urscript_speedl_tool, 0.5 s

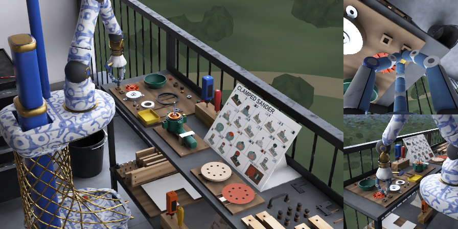R -276 1229 2468, 0 100 0, -48 0 88, 5, tips 0 -7 145, 11 5 146, -11 6 146. Base. Camera 1298, 0 50 86, 100 0 0

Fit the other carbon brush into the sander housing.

speedl(in_tool([-0.005, -0.209, -0.040, -0.02, 0.01, 0.00]), a=5)
rq_move(255)
set_thumb([0.000, 0.000, 0.000])
set_index([0.000, 0.000, 0.000])
set_middle([0.000, 0.000, 0.000])
set_base([0.000, 0.000, 0.000])
